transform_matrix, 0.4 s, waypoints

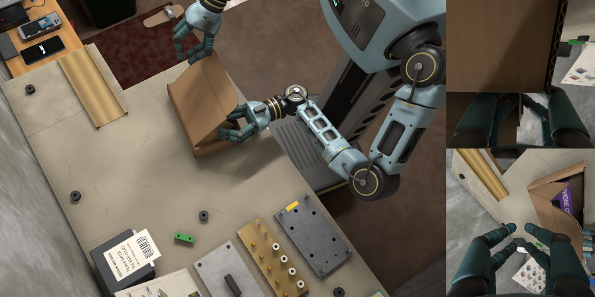R 509 -73 232, 55 22 -81, -80 41 -43, 11, tips 19 -14 131, 19 13 131, -19 14 131, -19 -14 131. L 478 99 103, 100 5 -3, -5 100 -4, 0, tips 18 7 130, 19 -5 130, -19 -6 130, -19 6 130. Base. Camera 704 522 1114, -19 -34 -92, -92 38 5
right matrix: -0.241 -0.803 0.546 0.509 -0.883 0.414 0.219 -0.073 -0.402 -0.429 -0.809 0.232; gripper: 0.011; thumb: 0.019 -0.014 0.131; index: 0.019 0.013 0.131; middle: -0.019 0.014 0.131; ring: -0.019 -0.014 0.131
left matrix: -0.025 -0.053 0.998 0.478 -0.044 0.998 0.052 0.099 -0.999 -0.043 -0.027 0.103; gripper: 0.000; thumb: 0.018 0.007 0.130; index: 0.019 -0.005 0.130; middle: -0.019 -0.006 0.130; ring: -0.019 0.006 0.130
base: 0.000 0.000 0.000

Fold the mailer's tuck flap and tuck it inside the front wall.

right matrix: -0.123 -0.918 0.376 0.466 -0.977 0.179 0.117 -0.021 -0.175 -0.353 -0.919 0.235; index: 0.019 0.014 0.131; middle: -0.019 0.014 0.132
left matrix: -0.023 -0.054 0.998 0.479 -0.047 0.997 0.053 0.100 -0.999 -0.045 -0.026 0.103; thumb: 0.019 -0.020 0.112; index: 0.019 0.034 0.096; middle: -0.019 0.031 0.099; ring: -0.019 -0.032 0.099
